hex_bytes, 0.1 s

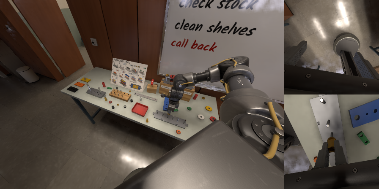R 219 636 429, 0 100 0, 39 0 92, 13. L -574 277 86, 0 100 0, 88 0 47, 110. Base. Head -28 46. Camera 747, 0 72 70, 100 0 0

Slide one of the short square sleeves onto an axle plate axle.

7FD7FF824800800800F1B800800800800800800000800800800800800
